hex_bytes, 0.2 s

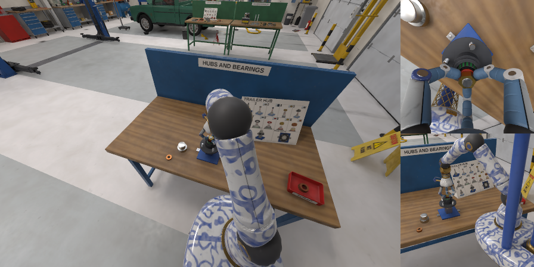R 63 611 500, 0 100 0, 100 0 -4, 27, tips 0 -22 133, 18 11 132, -19 10 133. Base. Camera 760, 0 75 67, 100 0 0

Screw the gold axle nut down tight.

8018007E9800800800EAA8008008007F27FD7FD800800800800800800
